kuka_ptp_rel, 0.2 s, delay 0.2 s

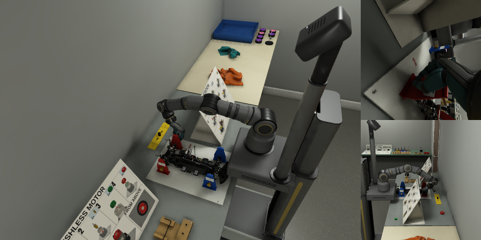R joints -12 69 -26 56 40 102 157, 495 52 48, 3 42 -91, -100 0 -3, 0, tips 16 31 103, 15 47 104, 5 37 56. Torso joints 583. Base. Camera 68 870 1066, 32 -66 -68, -92 -39 -6

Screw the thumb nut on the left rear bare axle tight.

PTP_REL {A1 -5.37, A2 -10.46, A3 -2.73, A4 18.63, A5 1.88, A6 -15.84, A7 -8.95}
GRIP(16.7)
SET_thumb({thumb_x -0.4, thumb_y -7.9, thumb_z 0.9})
SET_index({index_x -1.0, index_y 8.4, index_z 0.7})
SET_middle({middle_x 0.0, middle_y 1.1, middle_z 3.2})
